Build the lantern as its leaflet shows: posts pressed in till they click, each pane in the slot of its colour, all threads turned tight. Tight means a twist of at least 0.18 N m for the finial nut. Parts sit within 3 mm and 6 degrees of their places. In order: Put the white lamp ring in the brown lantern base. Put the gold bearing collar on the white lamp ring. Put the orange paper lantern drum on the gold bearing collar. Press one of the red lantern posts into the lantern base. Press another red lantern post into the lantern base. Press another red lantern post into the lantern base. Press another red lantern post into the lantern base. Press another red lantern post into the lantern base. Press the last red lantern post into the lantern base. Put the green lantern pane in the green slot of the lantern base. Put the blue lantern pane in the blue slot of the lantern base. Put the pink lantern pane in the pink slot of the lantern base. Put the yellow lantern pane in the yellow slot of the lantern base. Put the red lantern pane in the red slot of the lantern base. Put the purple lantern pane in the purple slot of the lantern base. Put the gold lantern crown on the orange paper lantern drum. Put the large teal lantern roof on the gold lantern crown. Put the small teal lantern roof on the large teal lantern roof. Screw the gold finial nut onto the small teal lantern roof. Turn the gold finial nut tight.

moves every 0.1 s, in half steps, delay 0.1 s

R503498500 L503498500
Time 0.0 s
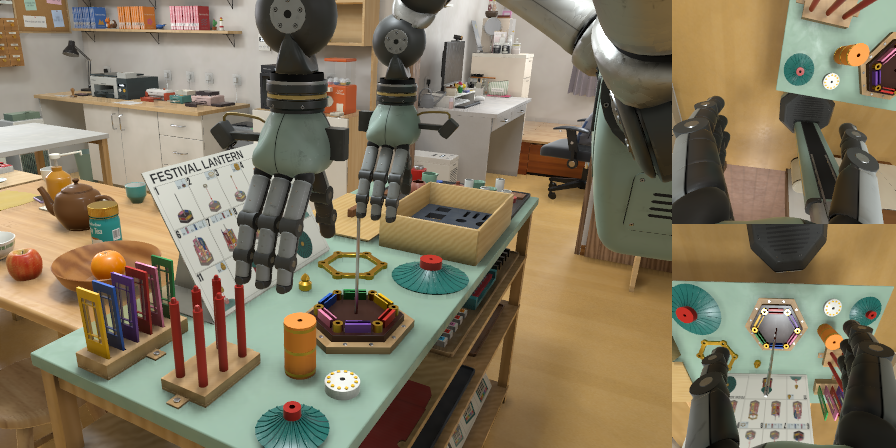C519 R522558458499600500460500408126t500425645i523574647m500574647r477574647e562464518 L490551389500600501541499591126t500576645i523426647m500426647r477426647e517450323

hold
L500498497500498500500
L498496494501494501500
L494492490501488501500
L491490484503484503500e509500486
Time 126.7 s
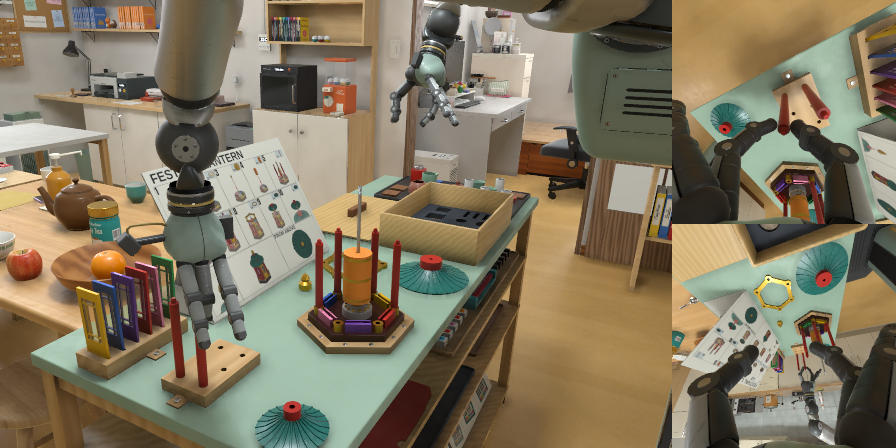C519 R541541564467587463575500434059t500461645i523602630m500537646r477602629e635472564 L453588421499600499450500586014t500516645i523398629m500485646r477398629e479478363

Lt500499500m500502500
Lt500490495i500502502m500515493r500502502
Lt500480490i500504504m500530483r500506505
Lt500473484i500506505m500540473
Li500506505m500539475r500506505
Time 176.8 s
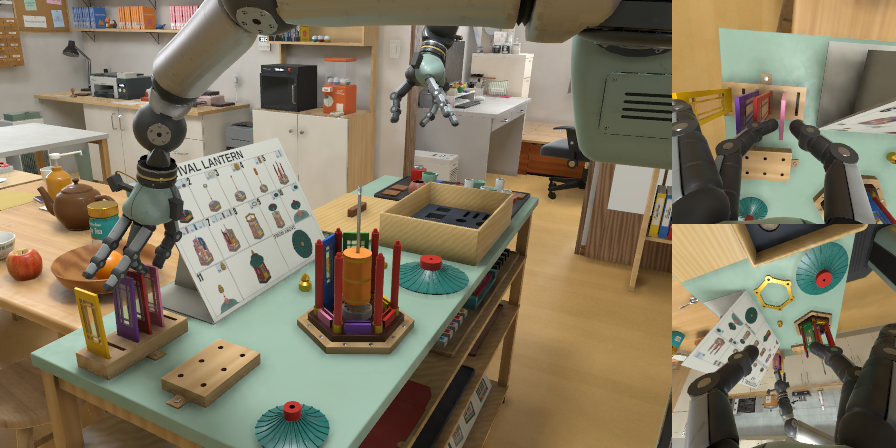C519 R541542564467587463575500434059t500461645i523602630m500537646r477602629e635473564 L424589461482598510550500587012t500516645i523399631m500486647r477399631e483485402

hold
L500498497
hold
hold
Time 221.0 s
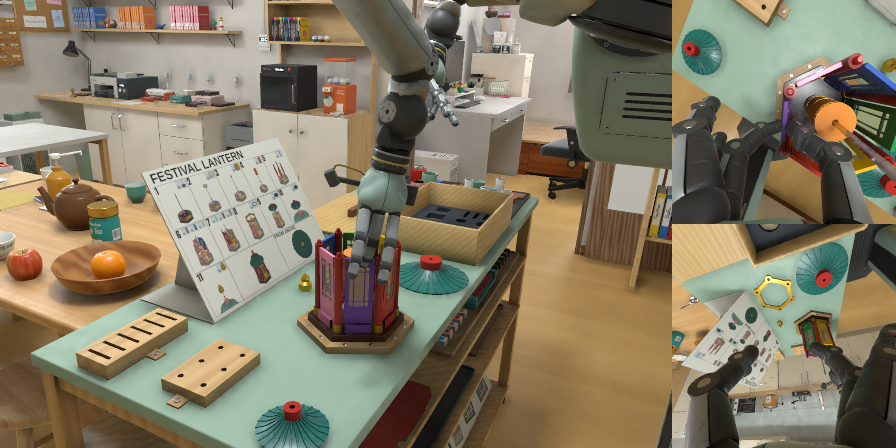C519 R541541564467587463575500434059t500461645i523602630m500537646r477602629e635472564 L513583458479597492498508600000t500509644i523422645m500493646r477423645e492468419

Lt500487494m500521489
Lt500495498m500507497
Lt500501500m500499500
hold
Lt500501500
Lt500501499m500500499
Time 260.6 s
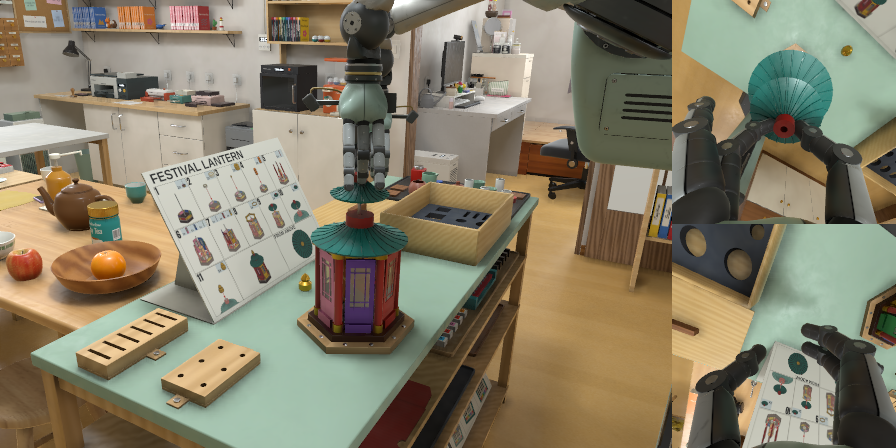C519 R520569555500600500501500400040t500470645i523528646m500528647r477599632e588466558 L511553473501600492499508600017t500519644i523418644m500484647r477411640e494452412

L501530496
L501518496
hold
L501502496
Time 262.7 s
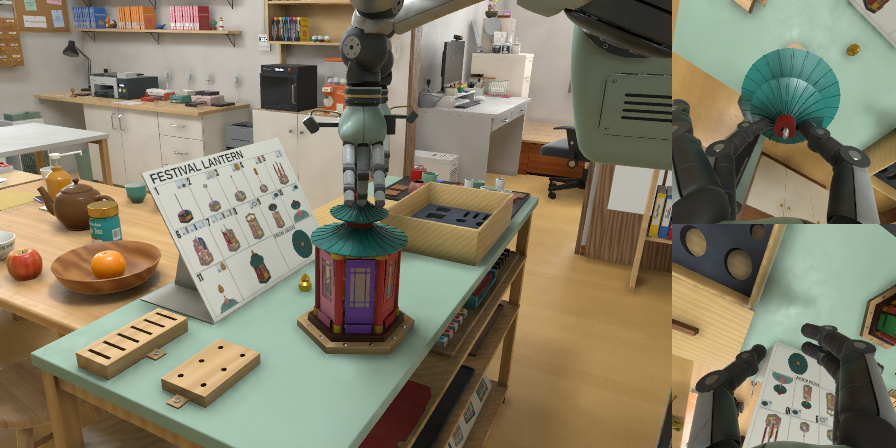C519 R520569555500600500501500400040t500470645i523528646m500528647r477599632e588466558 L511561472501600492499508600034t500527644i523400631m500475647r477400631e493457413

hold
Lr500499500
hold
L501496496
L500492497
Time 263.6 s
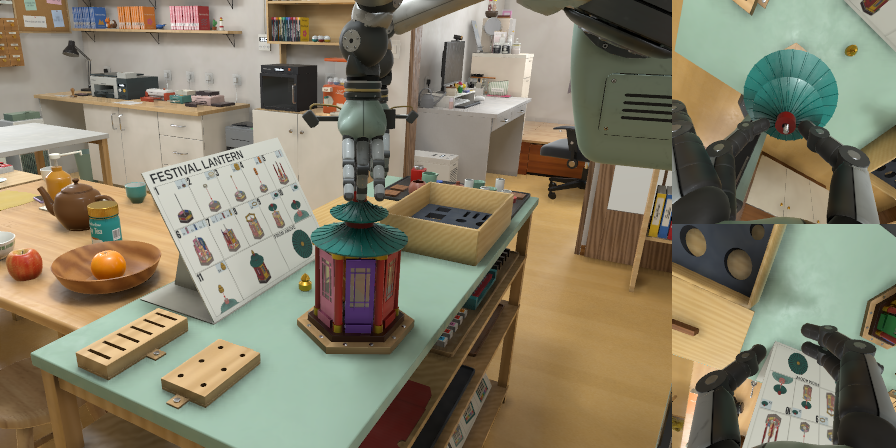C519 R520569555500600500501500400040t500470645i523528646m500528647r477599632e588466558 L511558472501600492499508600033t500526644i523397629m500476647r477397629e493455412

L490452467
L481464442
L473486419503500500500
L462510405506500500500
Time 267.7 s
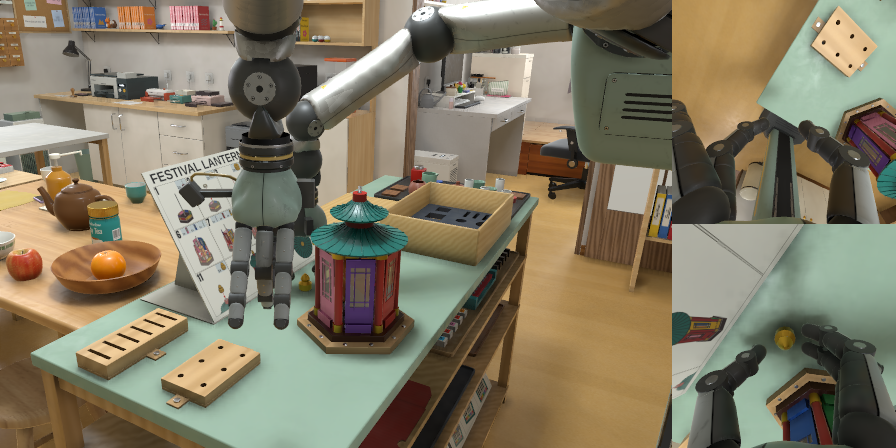C519 R484614507500600500596500527040t500470645i523528646m500528647r477599632e544498521 L481569401500600500499500600033t500526644i523397629m500476647r477397629e490467334

R504522499t500501500i500499500m500498500r500504497
R503510500t500505500i500496500m500495500
Rm500495500
Rt500505500i500496500m500495500
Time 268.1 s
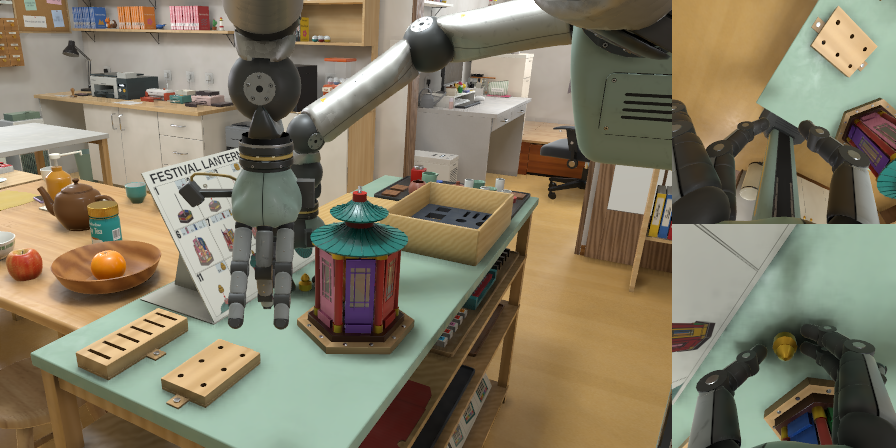C519 R484618507500600500596500527038t500471645i523527646m500527647r477601631e544502519 L481569401500600500499500600033t500526644i523397629m500476647r477397629e490467334

Rt500505500i500496500m500495500
Rt500505500i500496500m500495500
Rt500505500i500496500m500495500
Rt500505500i500496500m500495500
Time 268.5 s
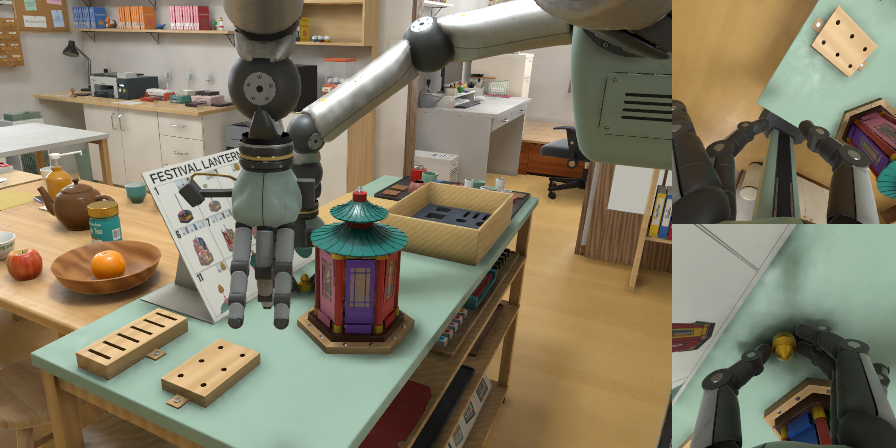C519 R484618507500600500596500527025t500477645i523522646m500520647r477603629e544502519 L481569401500600500499500600033t500526644i523397629m500476647r477397629e490467334

Rt500505500i500496500m500499500
Rt500499500i500496500
Ri500496500
Ri500496500
Ri500496500
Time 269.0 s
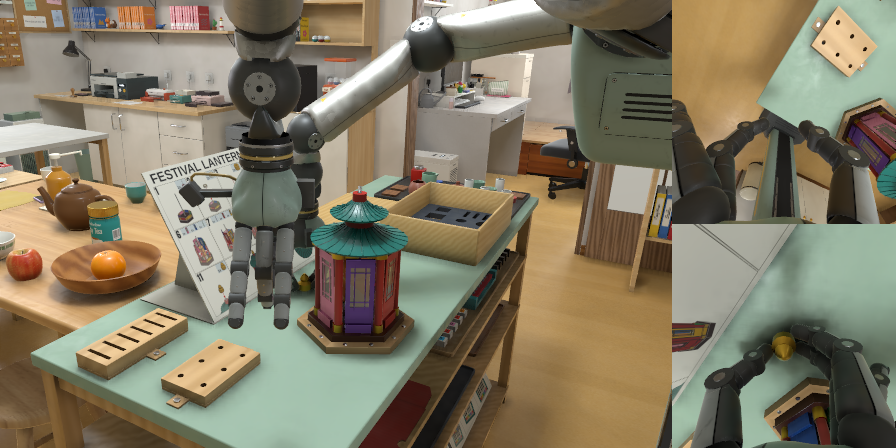C519 R484618507500600500596500527024t500479645i523517646m500520647r477603629e544502519 L481569401500600500499500600033t500526644i523397629m500476647r477397629e490467334

Ri500496501
Ri500496501
Ri500495500
Ri500494500
Rt500504499i500497498m500496499r500499501
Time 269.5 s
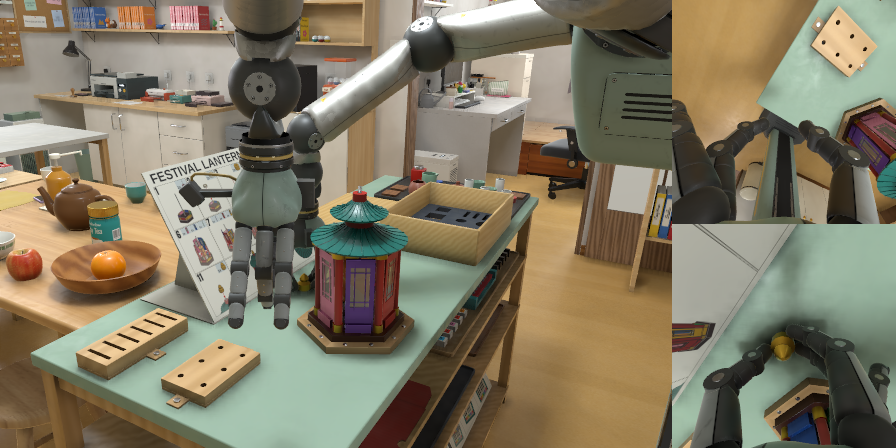C519 R484618507500600500596500527024t500477645i523511647m500519647r477603629e544502519 L481569401500600500499500600033t500526644i523397629m500476647r477397629e490467334

Rt500508497i500495497m500494498r500496504
Rt500509497m500494498r500494505
Rt500509497i500495498m500494498r500493506
R503494500t500510497i500493498m500492498r500492506
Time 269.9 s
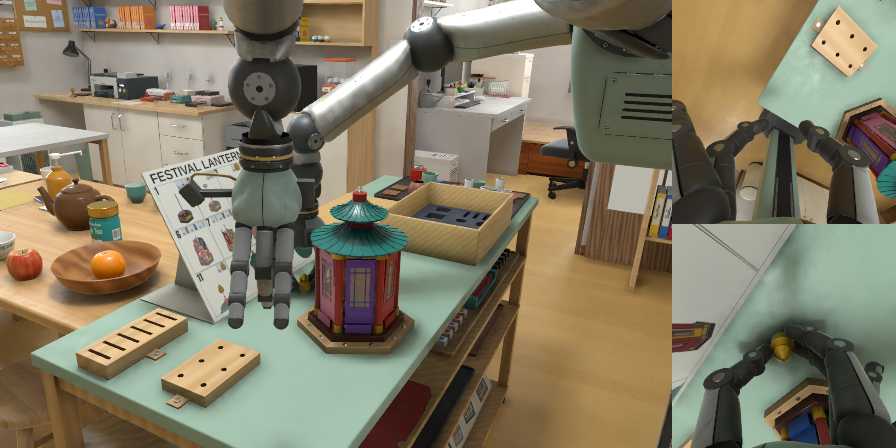C519 R484618507500600500596500527021t500479644i523510646m500518646r477599632e544502519 L481569401500600500499500600033t500526644i523397629m500476647r477397629e490467334

R504488501t500511496i500493497m500492497r500494504
R504476501i500492497m500491497r500495503
R504464499t500510497r500495503
R510440493499492501500r500494504
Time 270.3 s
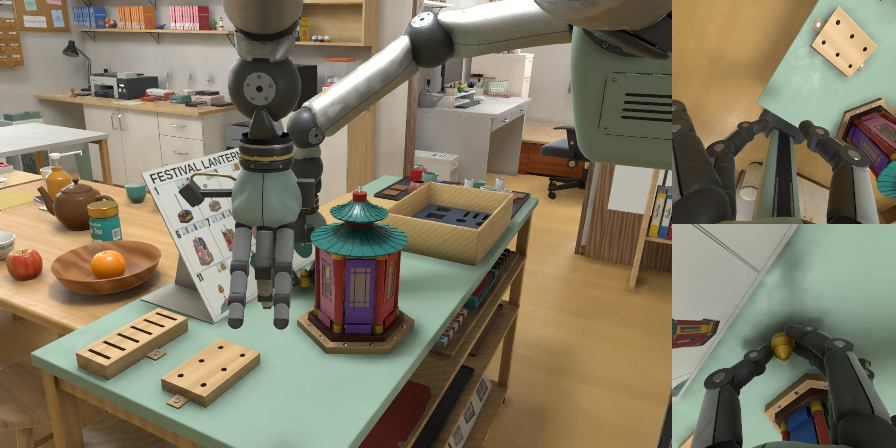C519 R484615507500600500596500527020t500480644i523510646m500518647r477590639e544500520 L481569401500600500499500600033t500526644i523397629m500476647r477397629e490467334

R518418490499482501500r500493504
R530398484499468499500
R540386474499458499500t500512496i500491497m500490497r500498501
R547378470499452499500t500514495i500490496m500488496r500498501
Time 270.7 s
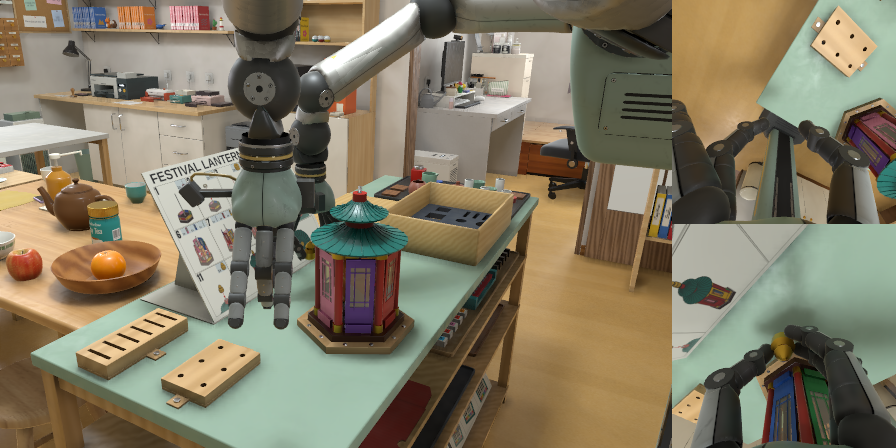C519 R488597504500600500590500544020t500480644i523510646m500518647r477583643e547487527 L481569401500600500499500600033t500526644i523397629m500476647r477397629e490467334

R552376467499448499500t500515494i500489495m500487495r500498501
R554378460499446499500
R558384453499446499500
R563396445499446499500r500498500
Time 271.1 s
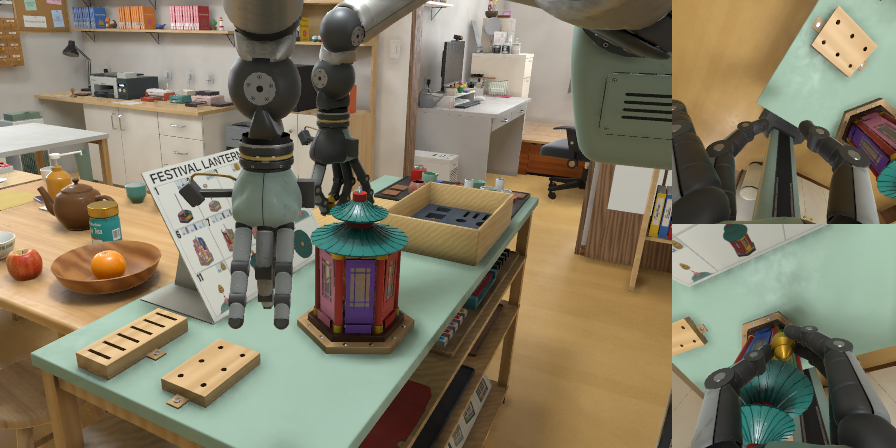C519 R499570496499600500567501575020t500480644i523509646m500518646r477581644e554466533 L481569401500600500499500600033t500526644i523397629m500476647r477397629e490467334

R566408439499448499500
R559424438499452499500r500498501
R548442440500460497500
R524466448500472497500
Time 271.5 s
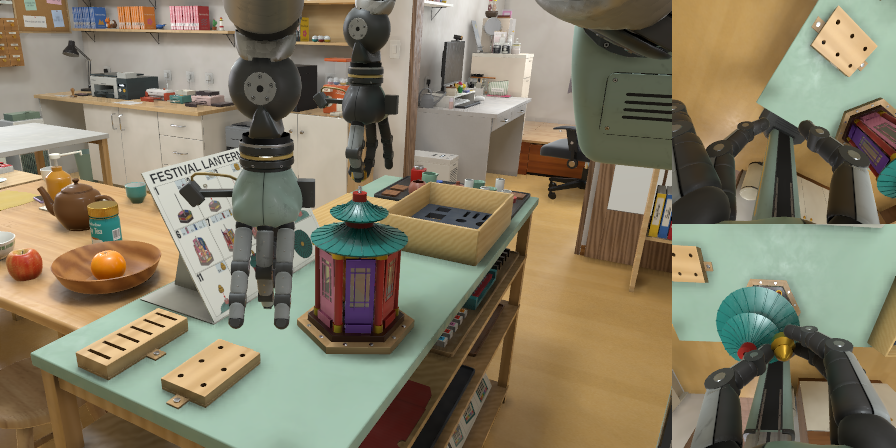C519 R512552484499600500535500594020t500480644i523509646m500518646r477579644e561451533 L481569401500600500499500600033t500526644i523397629m500476647r477397629e490467334

R504484459499484499500 L501498501
R496494476
R496498490
R500498497
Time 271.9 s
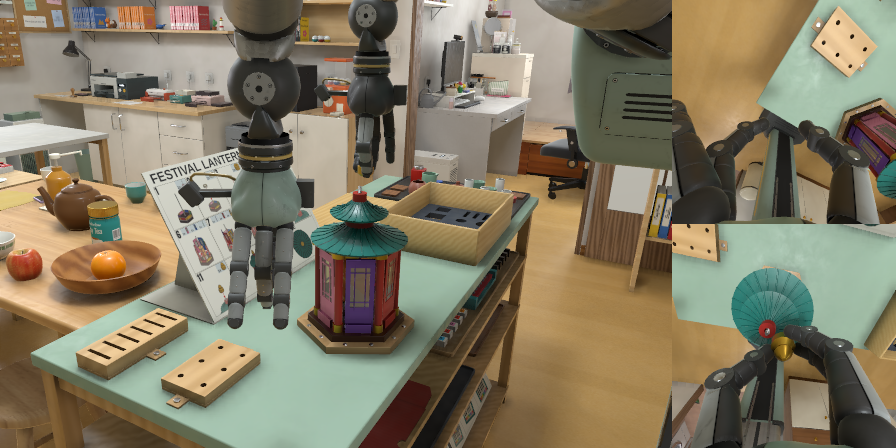C519 R513549476500600500525500597020t500480644i523509646m500518646r477578645e559448529 L480569401500600500499500600033t500526644i523397629m500476647r477397629e490467335

hold
hold
hold
R496502487503500500500
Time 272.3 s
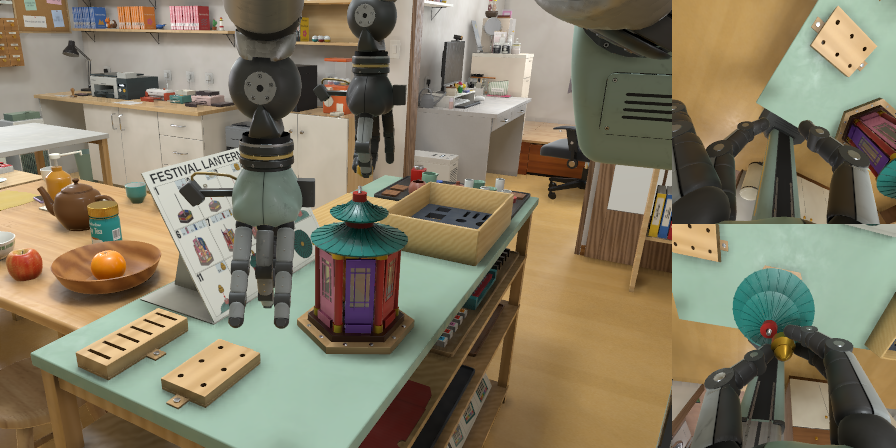C519 R513549476500600500525500597020t500480644i523509646m500518646r477578645e559448528 L481569401500600500499500600033t500526644i523397629m500476647r477397629e490466335

R490506479506500500500
R490510479506500500500
R496512484504500501500
R500514494
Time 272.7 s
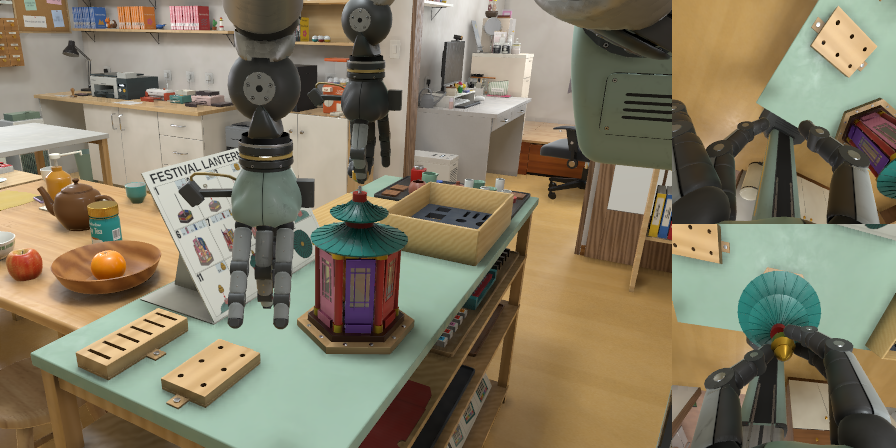C519 R511550472501600503525497597020t500480644i523509646m500518646r477578645e555448523 L480569401500600500499500600033t500526644i523397629m500476647r477397629e490466335

R503516500
hold
Rt500513495i500491496r500499500
Rt500510497i500494498m500490497
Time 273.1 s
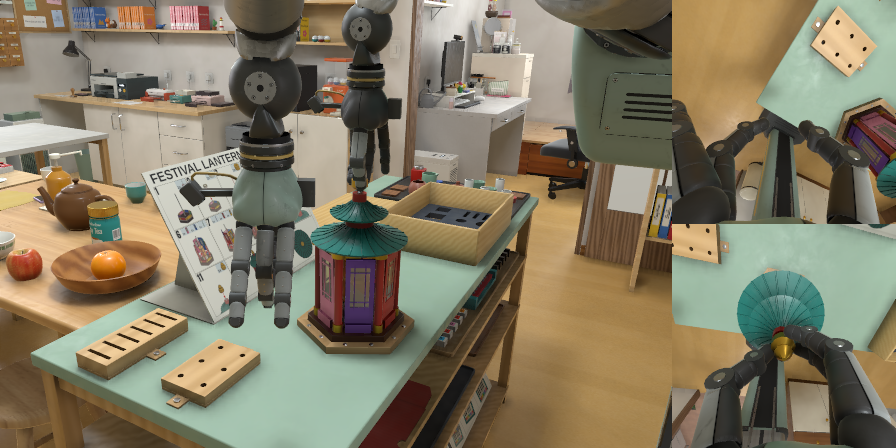C519 R511553471500600503525497597020t500480644i523509646m500517646r477578645e553450522 L481568401500600500499500600033t500526644i523397629m500476647r477397629e490466335

hold
hold
R503502503i500493497
R503506503
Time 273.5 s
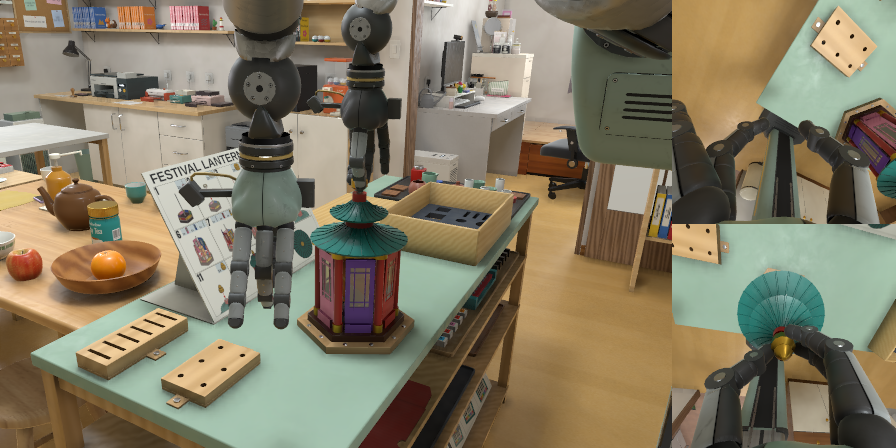C519 R511553471500600504525497597020t500480644i523510647m500518647r477577645e553450522 L481569401500600500499500600033t500526644i523397629m500476647r477397629e490466335

hold
R501500501t500512496i500492497m500489496
Rt500513495i500491496m500488495
Rt500515494i500490496m500487495
R501502501500506500500
R503504500496534501500
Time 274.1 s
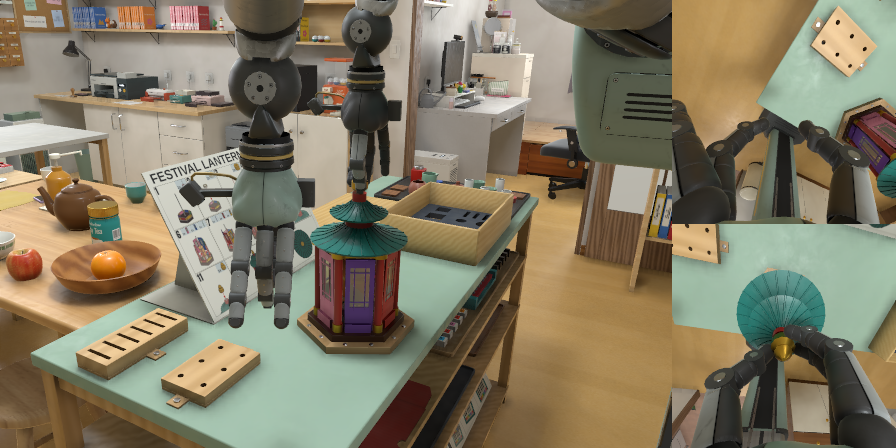C519 R511554471500600503525497597020t500480644i523509646m500517646r477577645e553450522 L481569401500600500499500600033t500526644i523397629m500476647r477397629e490466335

R501506499493566501500
R501506499496592501500
R500506497500606500500
R500506497500610500500e492524503
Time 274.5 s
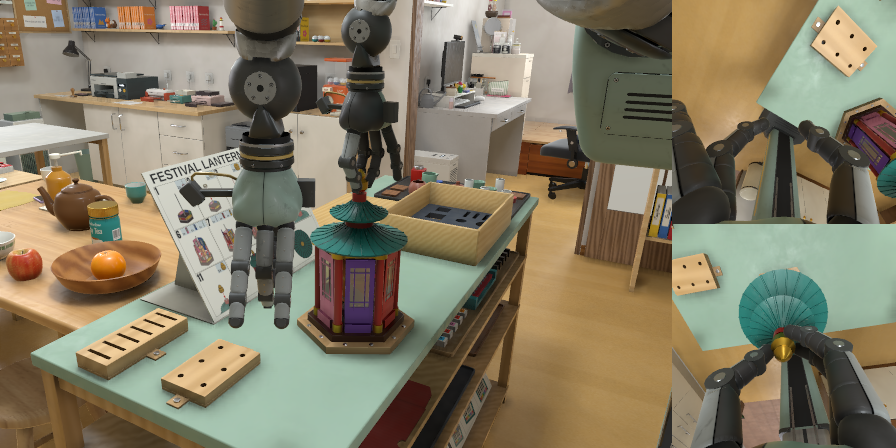C519 R511554471500600500556500583020t500480644i523509646m500518646r477577645e553454526 L481569401500600500499500600033t500526644i523397629m500476647r477397629e490466335

R500506497500612500500e494504494
R499506499500612500500
R499504499500612500500e494512497
R499506499500614500500e496500493
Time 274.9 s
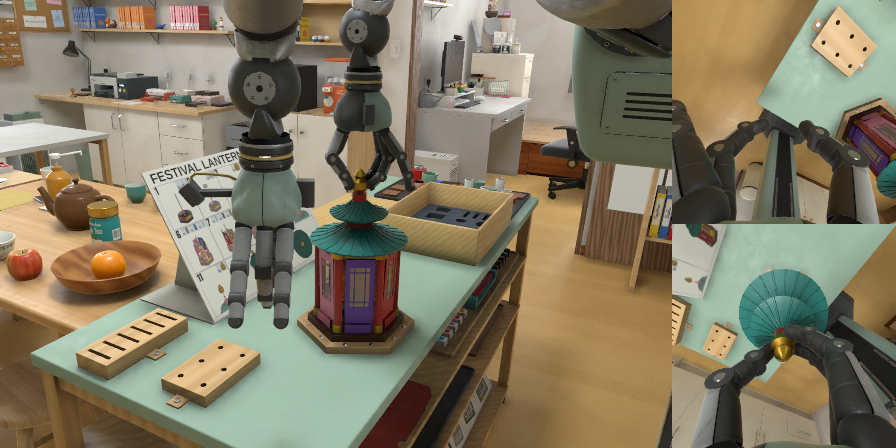C519 R510554470500600500599500515019t500480644i523509646m500517646r477577645e552457526 L480569401500600500499500600033t500526644i523397629m500476647r477397629e490466335

R500506500501614499500
R500504500500612500500e496504496
R499506501500612500500e499500499
R500506503500612500500
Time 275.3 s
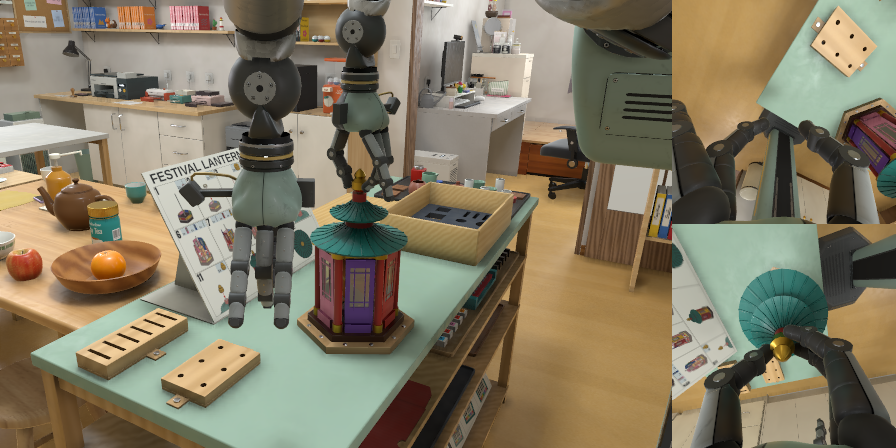C519 R508555470500600500570500428019t500480644i523509646m500517646r477577645e552457525 L481569401500600500499500600033t500526644i523397629m500476647r477397629e490467335

R501504501500612500500e499504501
R503506503500612500500e499500499
R503506503500612500500e499502499
R503504503500612500500e500504500
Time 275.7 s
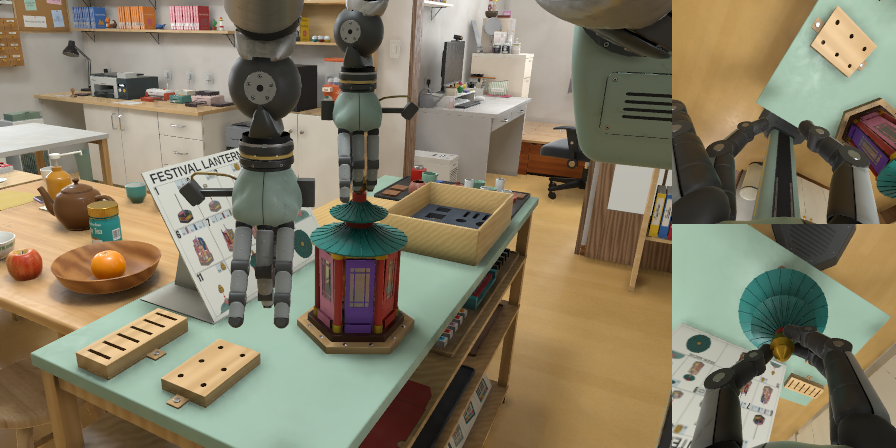C519 R508555471500600500494500400019t500480644i523508646m500517646r477577645e552456525 L481568401500600500499500600033t500526644i523397629m500476647r477397629e490466335

R506504503500614500500i500493497
R506506503500614500500e500504503
R506506503500610500500e499500499
R506504500501610501500
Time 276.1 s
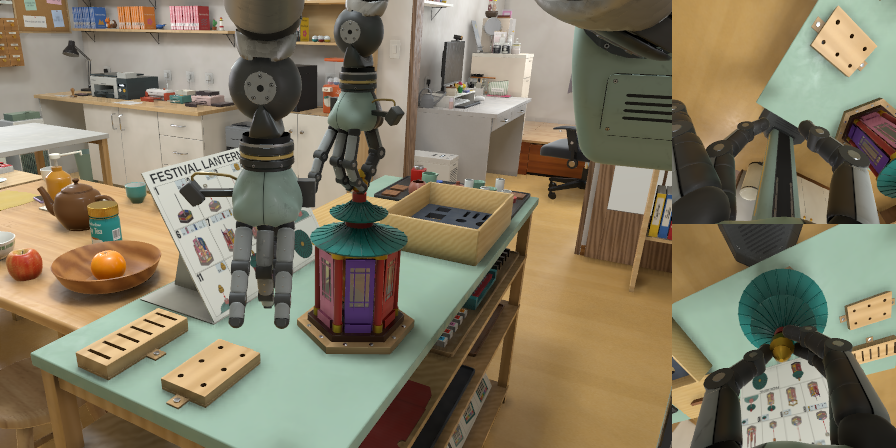C519 R508555472500600500428500431020t500479644i523508646m500517646r477577645e552457526 L481569401500600500499500600033t500526644i523397629m500476647r477397629e490467334

R507504499500604500500
R504506499500566500500e496516501
R503506497500524500500
hold
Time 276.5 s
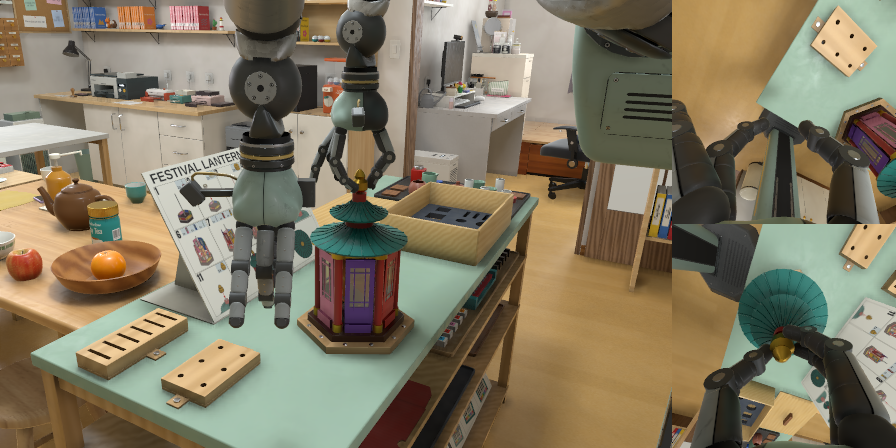C519 R509555473500600500400500499020t500479644i523508646m500517646r477577645e553459528 L481569401500600500499500600033t500526644i523397629m500476647r477397629e490467335

hold
R501504499t500512496i500495498m500491497
R501502499500502500500t500504499i500498499m500497499
Rt500499500i500501500m500501500
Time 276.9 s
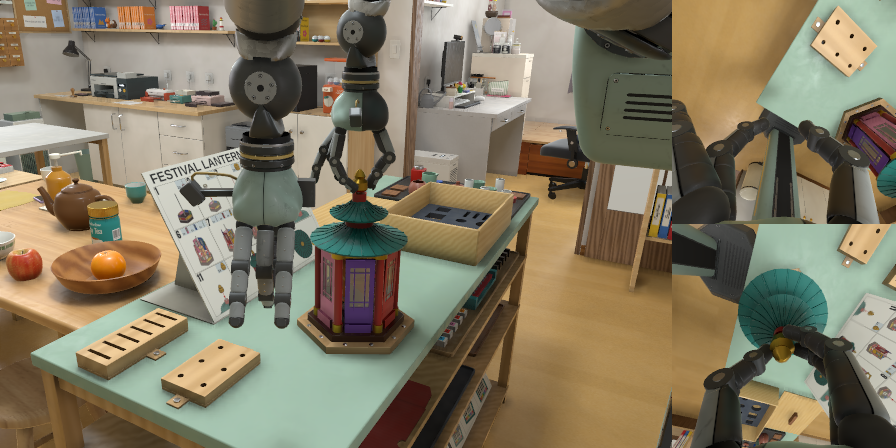C519 R509555473500600500400500504020t500479644i523508646m500517646r477577645e553459528 L481568401500600500499500600033t500526644i523397629m500476647r477397629e490467335

hold
Ri500501500m500501500
Rt500500499i500501500m500501500
Rt500498500i500503500m500503500
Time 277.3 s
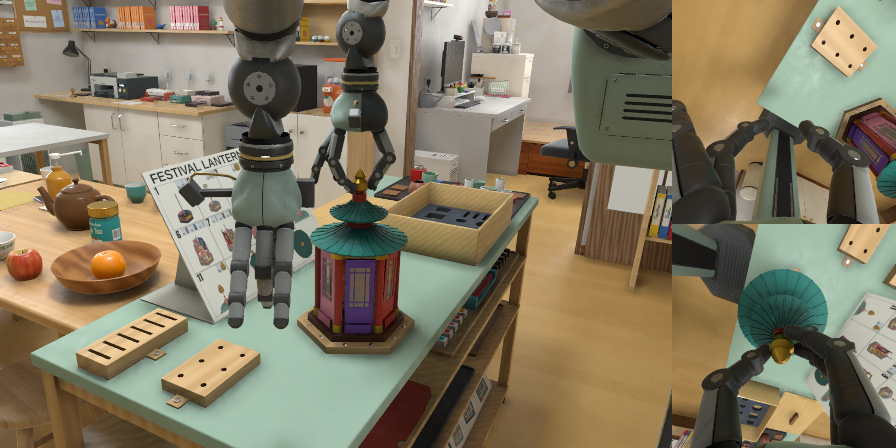C519 R509555473500600500400500505024t500477645i523509646m500518646r477577645e553459528 L480569401500600500499500600033t500526644i523397629m500476647r477397629e490467335

Rt500494499i500509500m500507500r500508496
Rt500492500i500513500r500514492
R503498500t500494500i500513501m500504501r500514492
R503498500500494500500t500498501m500502501r500513491
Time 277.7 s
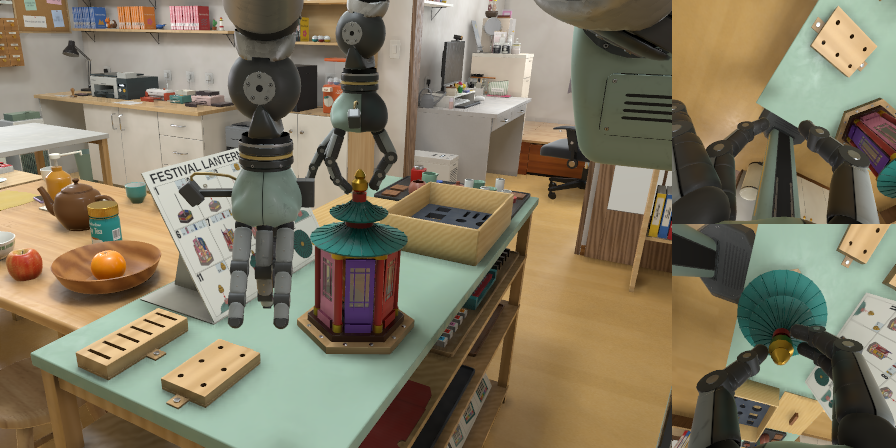C519 R509555473500600500400500505033t500472644i523516646m500523646r477583642e552459528 L480569401500600500499500600033t500526644i523397629m500476647r477397629e490467334

R506496503500464500500t500501501r500511493
R506496506499432501500t500503500r500509494
R501496504497410500500t500503500i500501500r500507495e503482494
R499498501499396499500
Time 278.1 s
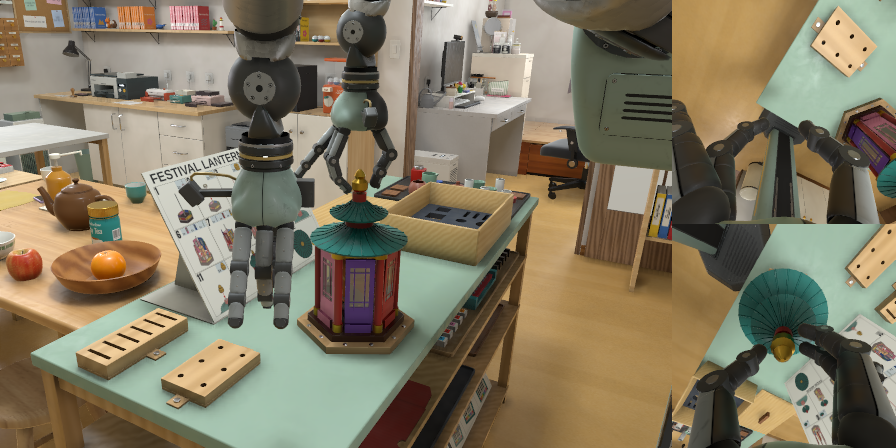C519 R509555473500600500405500470036t500471645i523525647m500525647r477600632e553458528 L481569401500600500499500600033t500526644i523397629m500476647r477397629e490467335

R497498497500390500500r500502498e497476480
R497500494499390501500
R499498493499390501500e499476482
R501498496497390500500r500502498
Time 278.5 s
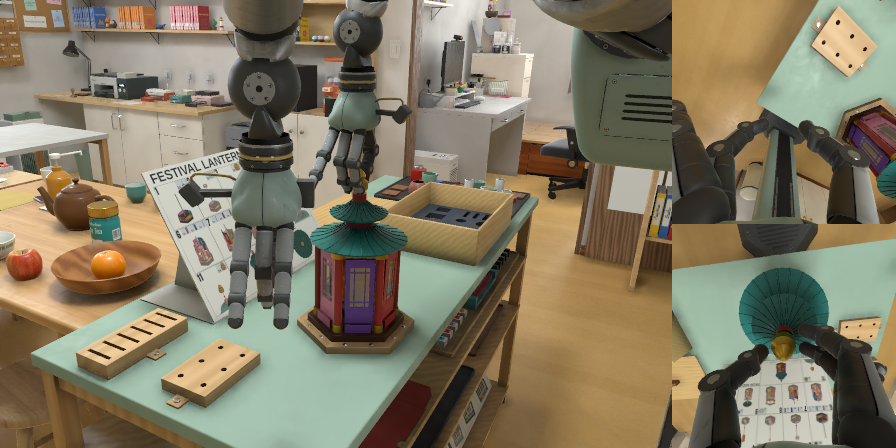C519 R508555473500600500448500415035t500473645i523525647m500525647r477601631e553453524 L480569401500600500499500600033t500526644i523397629m500476647r477397629e490467334

R503498494500392500500
R503498494499390501500r500503497e499474476
R506498494499388501500
R507498496500390500500
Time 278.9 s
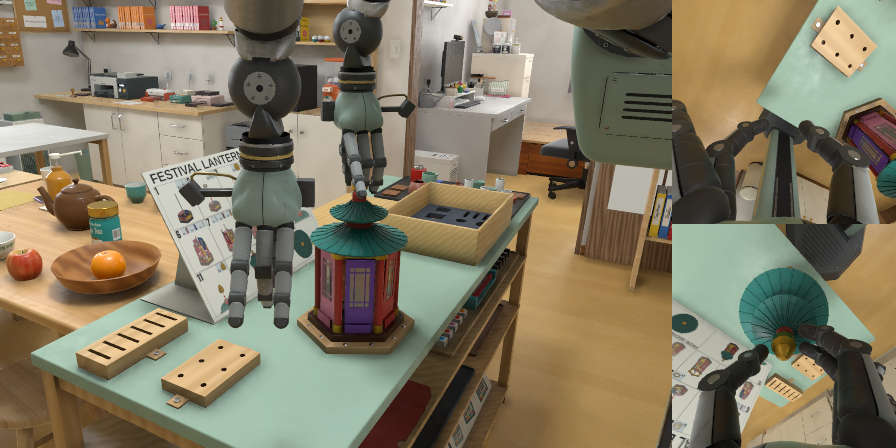C519 R508555471500600500538500408035t500473645i523525647m500525647r477600631e553447520 L481569401500600500499500600033t500526644i523397629m500476647r477397629e490466335

R507498496500392500500e501476476
R507498496497390500500e504472476
R510498499497390500500
R508498500499390501500
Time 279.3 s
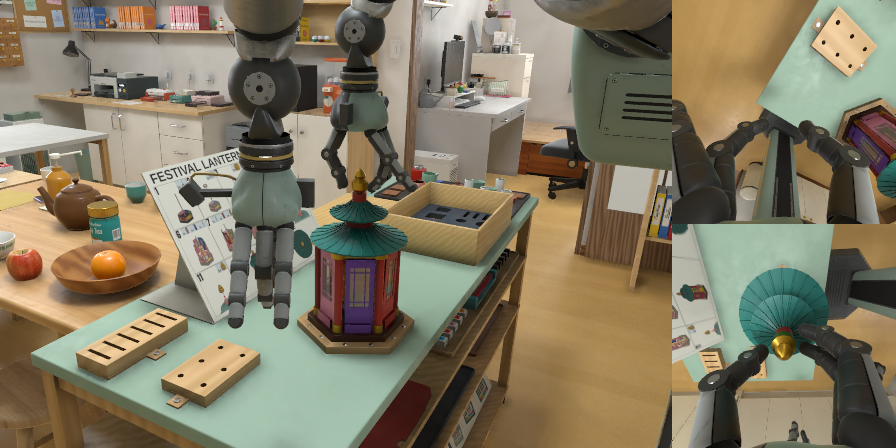C519 R509555470500600500594500466035t500473645i523525647m500525647r477600631e554441515 L481569401500600500499500600033t500526644i523397629m500476647r477397629e490467335

R510498501499390501500
R510498501500392500500e506476475
R510498501500392500500e506474472
R508498503499390501500e504486487
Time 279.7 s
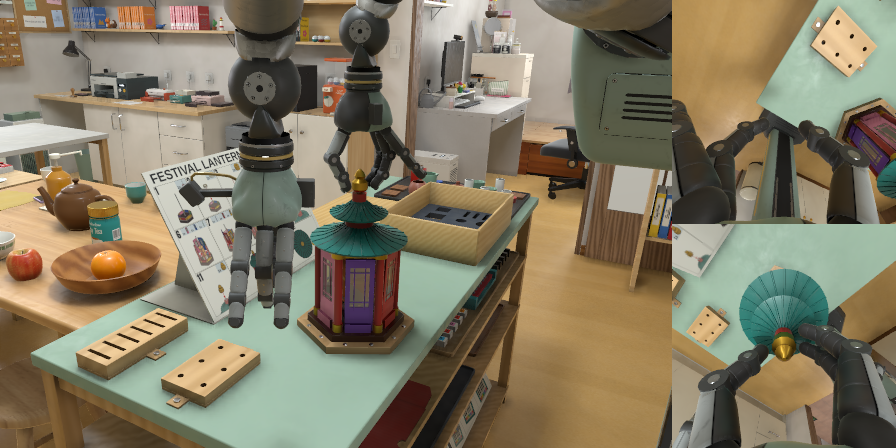C519 R510555470500600501588500547035t500473645i523525647m500525647r477600631e556436511 L481569401500600500499500600033t500526644i523397629m500476647r477397629e490467335

R509498506497390500500e503496503
R509500508497392500500e500506511
R506500508499390501500e501502504
R504500507499390501500e500506506
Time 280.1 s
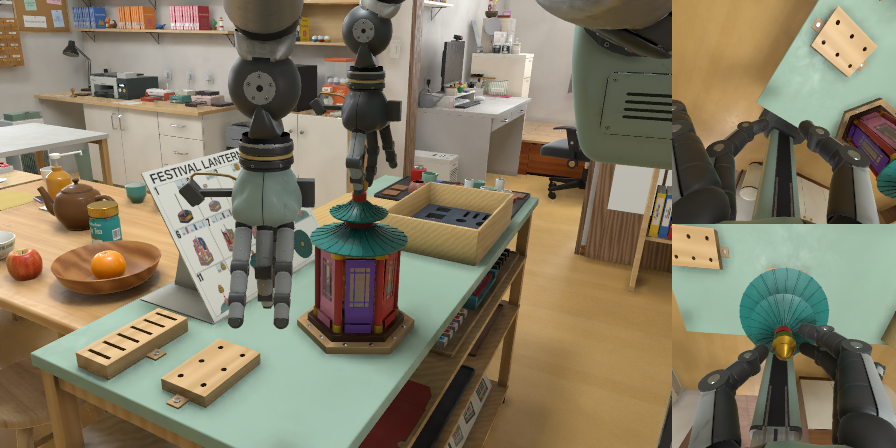C519 R511554471500600500535500594035t500473645i523525647m500525647r477600631e557434510 L481569401500600500499500600033t500526644i523397629m500476647r477397629e490466335

R503498506500388500500e500504506
R501498507500390500500e497508508
R500498508500390500500
R499498507499398501500t500502500i500498500m500498500r500502498
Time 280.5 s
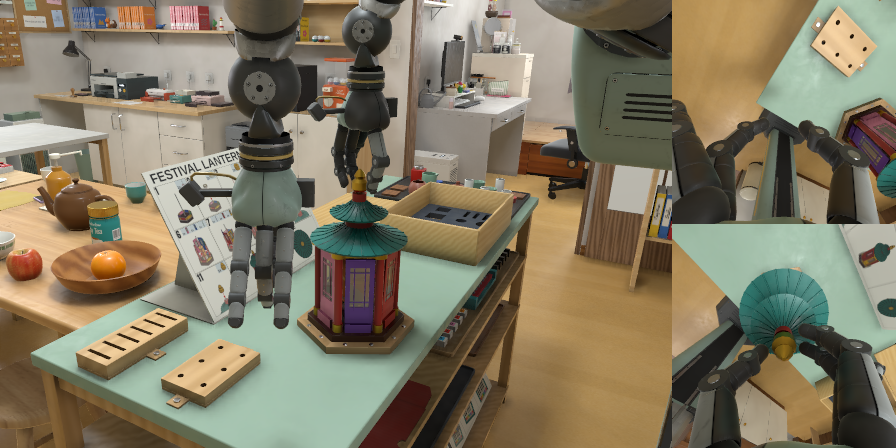C519 R511555472500600500454500589035t500473645i523525647m500525647r477600631e557434512 L481569401500600500499500600033t500526644i523397629m500476647r477397629e490466335

R500498503499436501500t500505500i500495500m500495500
R504498501500476500500i500495500m500495500
Rt500505500i500495500m500495500
Rt500505500i500495500m500495500r500503497
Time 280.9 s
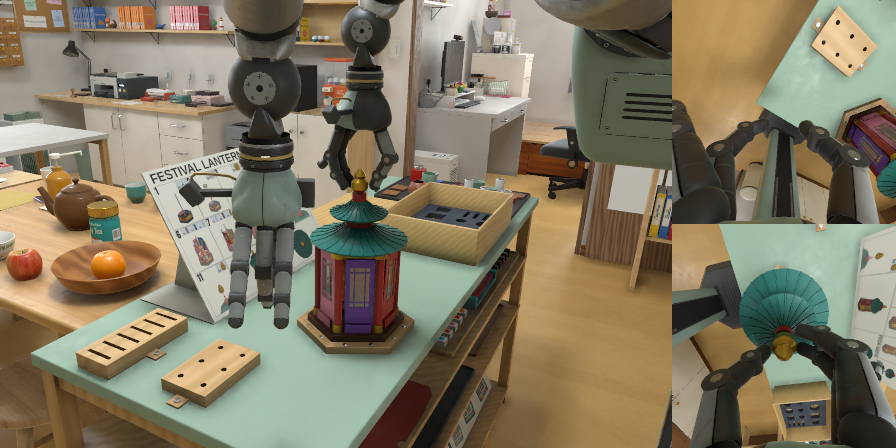C519 R511554473500600500417500556027t500476645i523521647m500521647r477599632e558432510 L481569401500600500499500600033t500526644i523397629m500476647r477397629e490466335

Rt500505500i500495500m500495500
Rt500505500i500495500m500500499
R503500500t500499500i500495500m500500499
Rt500499500i500495500
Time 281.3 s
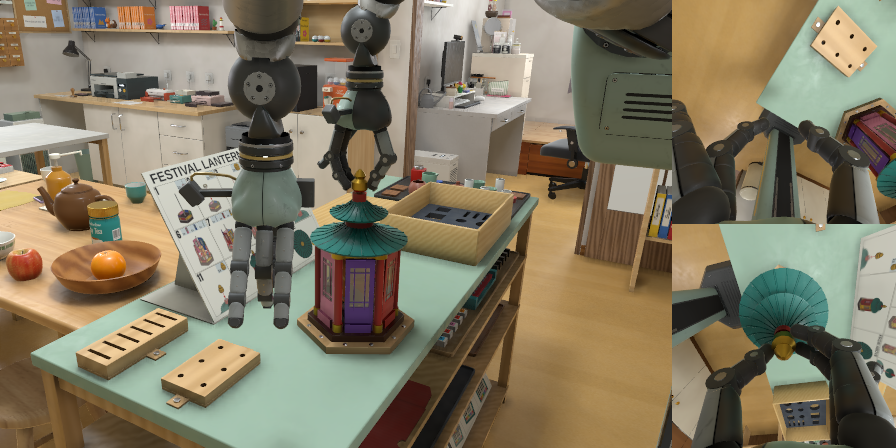C519 R511554473500600500417500556022t500480645i523516647m500520647r477599632e558432510 L481569401500600500499500600033t500526644i523397629m500476647r477397629e490466335

Ri500495500
Rt500502500i500499500
Rt500508498i500496498m500495499r500502498
Rt500511496i500494497m500493498r500498501
Rt500508497i500496498m500495499r500495504
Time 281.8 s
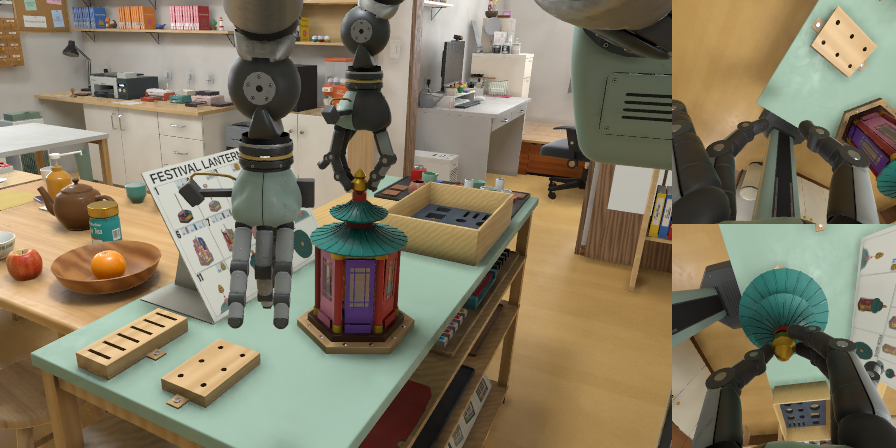C519 R511555473500600500418500557022t500480645i523513647m500520646r477599633e558432510 L480569401500600500499500600033t500526644i523397629m500476647r477397629e490466335

R503498500500506500500t500509497i500495498m500494498r500494504
R504500499500534500500t500510496i500493497m500492497r500496503
R506502497500566500500t500511496r500498501
R506504497500590500500i500492497m500491497
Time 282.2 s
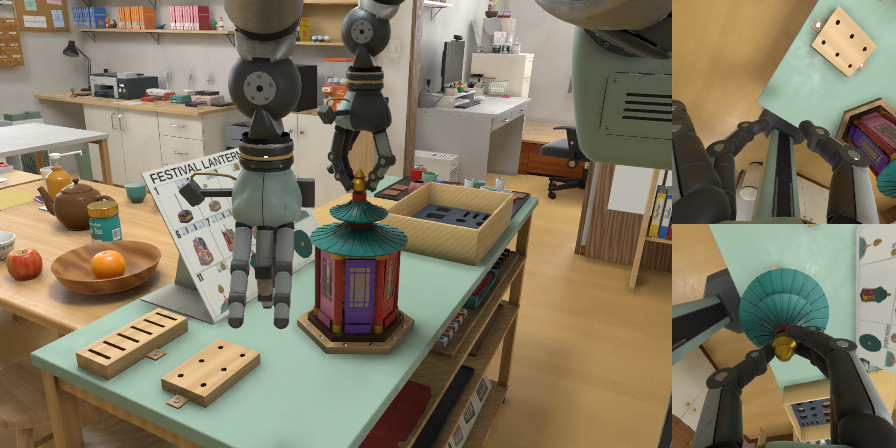C519 R511555473500600500429500570020t500481645i523512646m500519646r477589640e557433510 L481569401500600500499500600033t500526644i523397629m500476647r477397629e490466335

R504502496500604500500t500512495i500492497m500490497r500501500
R504502496503610500500t500514494i500491496m500489496e490524516
R503502494503612500500t500515494i500490496m500488496
R500502494501610499500r500500499
